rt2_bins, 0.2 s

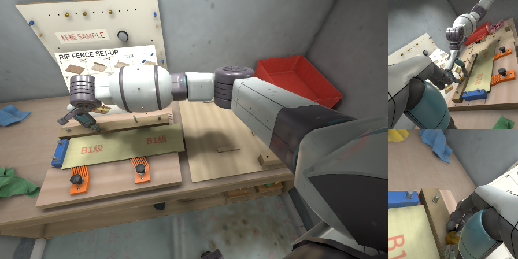R 729 148 89, 0 1 -100, 88 47 0, 29, tips 21 33 153, 33 83 155, 9 82 154. L 636 511 241, 9 -33 -94, -22 91 -35, 119, tips 21 14 152, 30 -130 154, 6 -130 154. Base. Head -27 54. Camera 144 -34 653, 53 -27 -81, -46 -89 0

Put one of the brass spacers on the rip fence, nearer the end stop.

0 128 128 130 128 128 128 178 129 128 128 128 129 127 128 128 128 128 128 128 128 128 128 0 128 128 128 128 128 128 128 128 128 128 128 128 128 128
